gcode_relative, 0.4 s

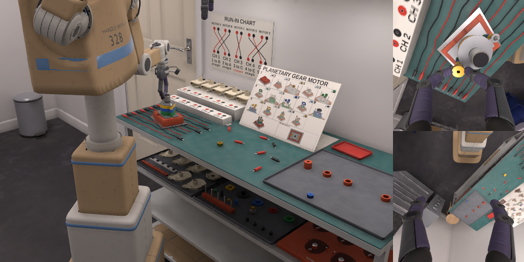R 385 -140 639, 0 0 -100, 0 100 0, 126, tips 0 -74 146, 0 74 147. L 80 642 121, 1 0 -100, -10 -99 0, 20, tips 0 18 145, 0 -18 146. Base. Camera 520 -1330 809, -13 91 -40, 99 14 -1

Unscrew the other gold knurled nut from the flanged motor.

T2 G91 G1 X-0.2 Y0.5 Z0.1 A-0.1 B0.0 C3.1 S5.0
T2 M100 (thumb) 0.0 5.8 3.2
T2 M100 (index) 0.0 -7.3 4.2
